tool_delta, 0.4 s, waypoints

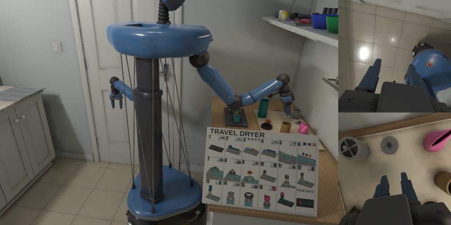R 755 643 1398, 30 95 -3, -15 2 -99, 28. L -435 797 1845, 0 100 0, 99 0 -17, 56. Base. Camera 1547, 0 42 91, 100 0 0

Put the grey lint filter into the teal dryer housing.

R573496554497493502500 L500500500 B500500500
